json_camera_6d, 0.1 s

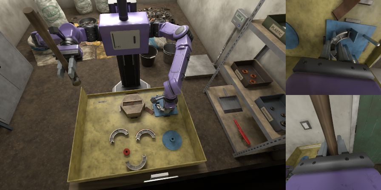R -285 -78 506, 13 89 -43, -99 11 -8, 26. L 138 85 811, 0 57 82, -7 -82 57, 24. Base. Camera 756, 0 -56 -83
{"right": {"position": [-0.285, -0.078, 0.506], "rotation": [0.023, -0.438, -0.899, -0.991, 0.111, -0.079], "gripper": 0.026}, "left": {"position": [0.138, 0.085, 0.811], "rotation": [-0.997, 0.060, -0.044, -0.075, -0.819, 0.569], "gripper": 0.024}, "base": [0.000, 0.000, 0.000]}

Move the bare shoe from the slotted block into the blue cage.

{"right": {"position": [-0.285, -0.080, 0.506], "rotation": [0.023, -0.436, -0.899, -0.991, 0.111, -0.079], "gripper": 0.017}, "left": {"position": [0.137, 0.084, 0.812], "rotation": [-0.997, 0.061, -0.042, -0.074, -0.814, 0.575], "gripper": 0.035}, "base": [0.000, 0.000, 0.000]}
